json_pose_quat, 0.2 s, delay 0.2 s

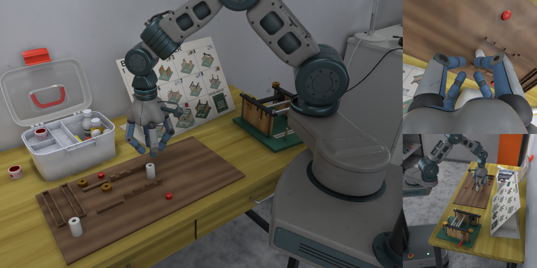R 567 23 91, 0 -1 -100, 65 76 -1, 32, tips 0 -25 158, 25 0 157, 0 25 157, -25 0 157. Base. Camera 32 637 624, 44 -73 -52, -86 -52 0
{"arm": {"position": [0.567, 0.023, 0.091], "rotation": [0.000, -0.344, -0.939, 0.003], "gripper": 0.032, "thumb": [0.000, -0.025, 0.158], "index": [0.025, 0.000, 0.157], "middle": [0.000, 0.025, 0.157], "ring": [-0.025, 0.000, 0.157]}, "base": [0.000, 0.000, 0.000]}

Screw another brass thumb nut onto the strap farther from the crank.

{"arm": {"position": [0.609, 0.124, 0.076], "rotation": [-0.002, -0.311, -0.951, 0.000], "middle": [0.000, 0.026, 0.157], "ring": [-0.026, 0.000, 0.157]}}
